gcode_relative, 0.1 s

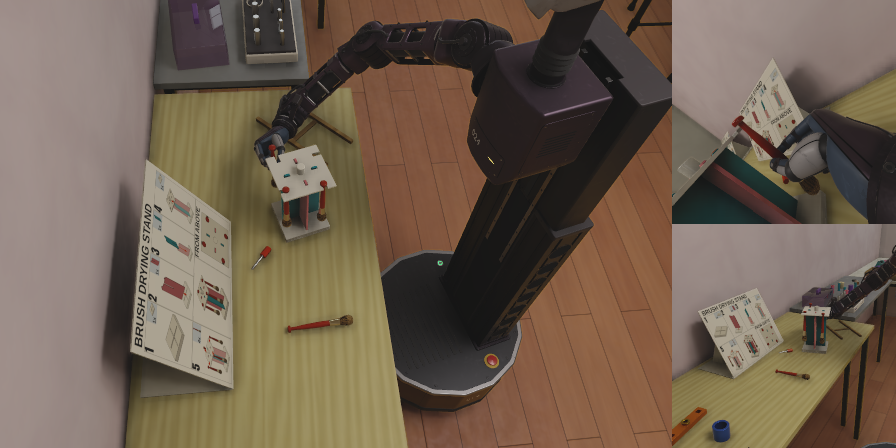R 477 -267 125, 8 100 0, 100 -8 0, 2, tips 13 29 104, 13 49 106, 6 38 52, -9 36 47, -18 35 43. Base. Camera 699 575 1240, -23 -48 -84, -93 35 5

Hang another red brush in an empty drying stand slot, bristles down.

G91 G1 X0.5 Y3.9 Z0.5 A-0.7 B-0.1 C0.0 S0.0
